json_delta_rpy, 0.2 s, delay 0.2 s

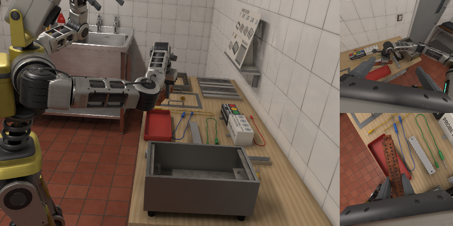R 550 38 197, 22 24 -95, 72 -69 0, 28. L 344 133 539, 46 -69 -56, -87 -48 -12, 110. Base. Camera -10 -1084 657, 43 81 -40, 90 -44 8

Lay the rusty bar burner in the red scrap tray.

{"right": {"position": {"x": 3.5, "y": 17.2, "z": -42.8}, "rotation": {"roll": 0.1, "pitch": 0.0, "yaw": 1.7}, "grip": 0.00}}
